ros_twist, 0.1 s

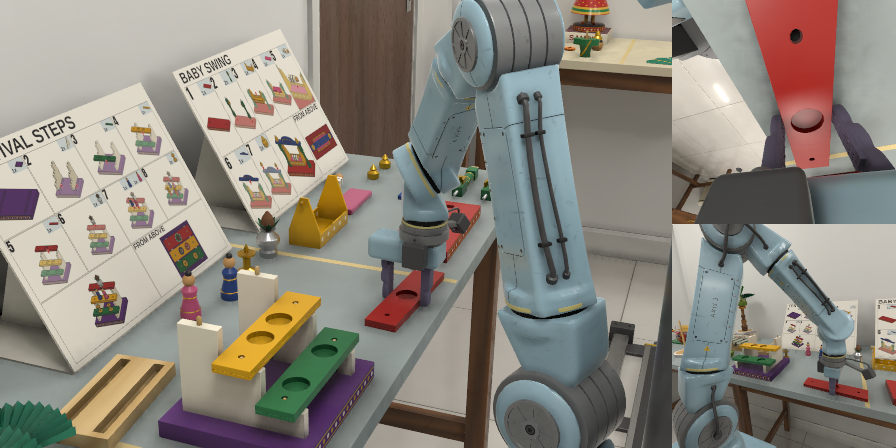R 293 -252 13, 0 0 -100, 100 -9 0, 46. Camera -41 933 617, 34 -86 -37, -93 -37 0

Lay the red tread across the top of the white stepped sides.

twist: {linear: {x: 0.000, y: 0.000, z: 0.000}, angular: {x: 0.00, y: 0.00, z: 0.00}}
gripper: {position: 0.009}
